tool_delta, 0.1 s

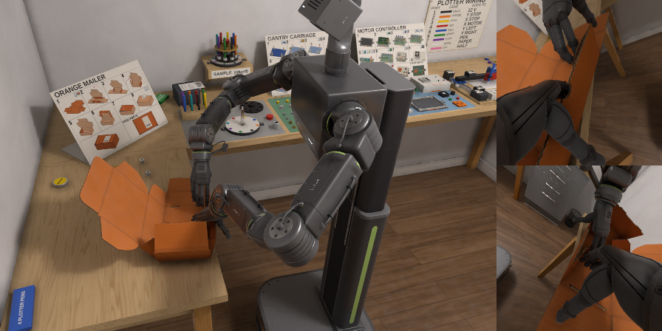R -135 875 1074, 0 100 0, 2 0 -100, 81, tips 13 -11 103, 18 90 104, 3 90 105, -10 91 102, -23 86 87. L -103 905 931, 8 99 -7, 81 -11 -57, 81, tips 13 22 97, 17 -101 97, 3 -102 99, -10 -101 96, -23 -97 78. Base. Camera 1769, 0 57 82, 100 -1 0

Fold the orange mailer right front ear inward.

R490491497500500500500t500500500i501499500m499500500r500500500l500503498 L501503508495501501500t500500500m503514505r500501500l500500499
